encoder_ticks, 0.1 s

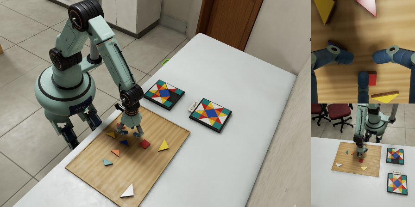R joints -4 19 112 0 39 -62, 421 31 48, -1 1 -100, 41 91 0, 32, tips 0 -24 132, 21 12 132, -20 12 132. Torso joints 175. Base. Camera 987 -475 1036, -45 53 -72, 70 71 8
2006,2262,3322,2045,2489,1341,32,0,-24,132,21,12,132,-20,12,132,175,0,0,2048

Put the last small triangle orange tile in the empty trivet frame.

2086,2287,3294,2053,2490,1085,32,0,-24,132,21,12,132,-21,12,132,175,0,0,2048
